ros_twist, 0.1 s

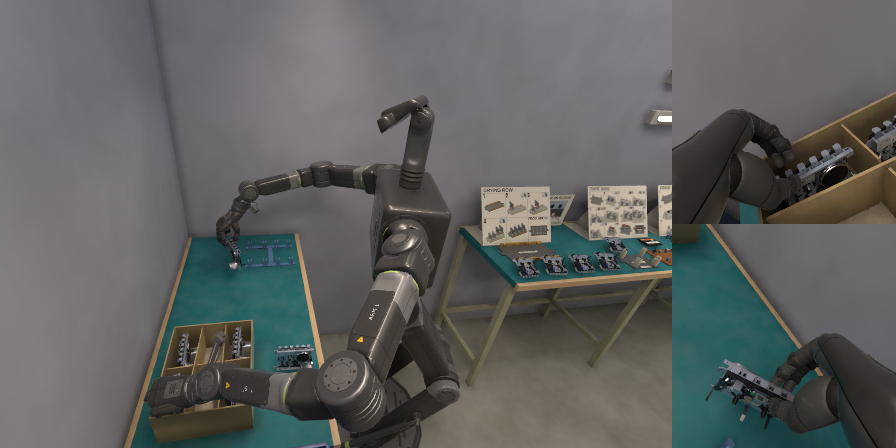R 596 -227 928, -6 -3 -100, 80 60 -7, 9, tips 15 34 124, 24 57 126, 6 58 125, -10 43 56, -22 42 51. L 544 391 890, 26 -27 -93, -96 -19 -22, 15, tips 16 -31 125, 23 -61 125, 6 -61 124, -10 -43 56, -22 -42 51. Base. Camera 179 865 1686, 1 -87 -50, -100 -5 8

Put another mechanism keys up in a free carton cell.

right_twist: {linear: {x: -0.006, y: -0.008, z: 0.045}, angular: {x: -0.05, y: -0.03, z: 0.77}}
right_gripper: {position: 0.000}
right_thumb: {thumb_x: 0.000, thumb_y: 0.000, thumb_z: 0.000}
right_index: {index_x: 0.000, index_y: 0.000, index_z: 0.000}
right_middle: {middle_x: 0.000, middle_y: 0.000, middle_z: 0.000}
right_ring: {ring_x: 0.000, ring_y: 0.000, ring_z: 0.000}
right_little: {little_x: 0.000, little_y: 0.000, little_z: 0.000}
left_twist: {linear: {x: -0.002, y: -0.001, z: 0.188}, angular: {x: 0.42, y: -0.10, z: -0.10}}
left_gripper: {position: 0.015}
left_thumb: {thumb_x: 0.000, thumb_y: 0.013, thumb_z: 0.001}
left_index: {index_x: 0.000, index_y: 0.000, index_z: 0.000}
left_middle: {middle_x: 0.001, middle_y: 0.017, middle_z: 0.011}
left_ring: {ring_x: 0.001, ring_y: 0.023, ring_z: 0.042}
left_little: {little_x: -0.007, little_y: -0.009, little_z: 0.014}
cmd_vel: {linear: {x: 0.000, y: 0.000}, angular: {z: 0.00}}
